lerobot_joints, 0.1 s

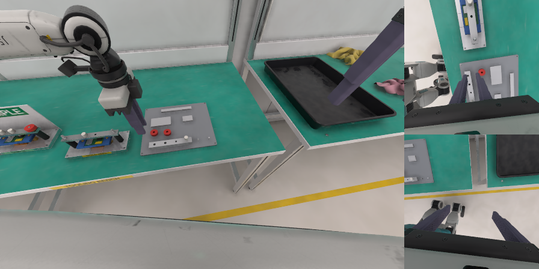R joints 135 61 -100 107 -59 111 -129, 360 -300 285, 0 0 -100, 0 -100 0, 128. L joints 112 51 -107 114 -77 85 -17, 412 221 101, 0 1 -100, 98 22 0, 26. Torso joints 290. Base. Camera 143 4 443, 59 4 -81, 6 -100 0
{"right_j1.pos": 135.0, "right_j2.pos": 60.7, "right_j3.pos": -99.6, "right_j4.pos": 107.3, "right_j5.pos": -59.3, "right_j6.pos": 111.4, "right_j7.pos": -129.3, "right_grip.pos": 100, "left_j1.pos": 112.1, "left_j2.pos": 50.9, "left_j3.pos": -107.0, "left_j4.pos": 113.9, "left_j5.pos": -77.4, "left_j6.pos": 85.3, "left_j7.pos": -17.0, "left_grip.pos": 20, "t1.pos": 289.6, "forward.pos": 0.0, "left.pos": 0.0, "turn_left.pos": 0.0}

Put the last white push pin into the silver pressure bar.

{"right_j1.pos": 135.0, "right_j2.pos": 60.7, "right_j3.pos": -99.6, "right_j4.pos": 107.3, "right_j5.pos": -59.3, "right_j6.pos": 111.4, "right_j7.pos": -129.4, "right_grip.pos": 100, "left_j1.pos": 109.4, "left_j2.pos": 42.3, "left_j3.pos": -105.6, "left_j4.pos": 111.6, "left_j5.pos": -77.6, "left_j6.pos": 82.7, "left_j7.pos": -10.8, "left_grip.pos": 20, "t1.pos": 289.5, "forward.pos": 0.0, "left.pos": -0.1, "turn_left.pos": 0.0}
